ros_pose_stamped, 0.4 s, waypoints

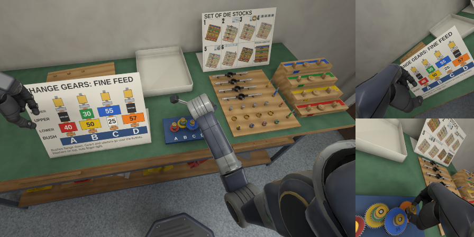R 513 -224 61, 0 1 -100, 79 -61 0, 7, tips 15 31 124, 16 61 125, 6 45 63, -10 42 56, -22 42 51. L 422 258 348, 0 1 -100, -100 0 0, 14, tips 15 -27 124, 15 -67 126, 7 -44 74, -10 -40 66, -21 -39 59. Base. Head -14 54. Camera 103 -17 682, 56 -14 -81, -25 -97 0
right_pose: {position: {x: 0.5125, y: -0.2237, z: 0.0613}, orientation: {x: -0.898, y: -0.440, z: -0.004, w: 0.004}}
right_gripper: {position: 0.0066}
right_thumb: {thumb_x: 0.0151, thumb_y: 0.0315, thumb_z: 0.1238}
right_index: {index_x: 0.0156, index_y: 0.0611, index_z: 0.1253}
right_middle: {middle_x: 0.0064, middle_y: 0.0450, middle_z: 0.0627}
right_ring: {ring_x: -0.0105, ring_y: 0.0421, ring_z: 0.0560}
right_little: {little_x: -0.0220, little_y: 0.0418, little_z: 0.0508}
left_pose: {position: {x: 0.4222, y: 0.2584, z: 0.3478}, orientation: {x: -0.708, y: 0.706, z: 0.002, w: 0.002}}
left_gripper: {position: 0.0138}
left_thumb: {thumb_x: 0.0152, thumb_y: -0.0267, thumb_z: 0.1244}
left_index: {index_x: 0.0152, index_y: -0.0674, index_z: 0.1255}
left_middle: {middle_x: 0.0065, middle_y: -0.0437, middle_z: 0.0738}
left_ring: {ring_x: -0.0098, ring_y: -0.0400, ring_z: 0.0660}
left_little: {little_x: -0.0210, little_y: -0.0385, little_z: 0.0595}
base: {forward: 0.0000, left: 0.0000, turn_left: 0.000}
head: {pan: -0.249, tilt: 0.950}

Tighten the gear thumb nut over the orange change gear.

right_pose: {position: {x: 0.5130, y: -0.2233, z: 0.0608}, orientation: {x: -1.000, y: -0.022, z: 0.001, w: 0.002}}
right_gripper: {position: 0.0000}
right_thumb: {thumb_x: 0.0173, thumb_y: 0.0411, thumb_z: 0.1217}
right_index: {index_x: 0.0175, index_y: 0.0503, index_z: 0.1217}
right_middle: {middle_x: 0.0063, middle_y: 0.0450, middle_z: 0.0626}
right_ring: {ring_x: -0.0102, ring_y: 0.0419, ring_z: 0.0561}
right_little: {little_x: -0.0214, little_y: 0.0413, little_z: 0.0512}
left_pose: {position: {x: 0.4226, y: 0.2587, z: 0.3476}, orientation: {x: -0.708, y: 0.706, z: 0.002, w: 0.002}}
left_gripper: {position: 0.0135}
left_thumb: {thumb_x: 0.0151, thumb_y: -0.0268, thumb_z: 0.1244}
left_index: {index_x: 0.0151, index_y: -0.0668, index_z: 0.1255}
left_middle: {middle_x: 0.0064, middle_y: -0.0430, middle_z: 0.0738}
left_ring: {ring_x: -0.0099, ring_y: -0.0404, ring_z: 0.0658}
left_little: {little_x: -0.0214, little_y: -0.0390, little_z: 0.0587}
base: {forward: 0.0000, left: 0.0001, turn_left: 0.000}
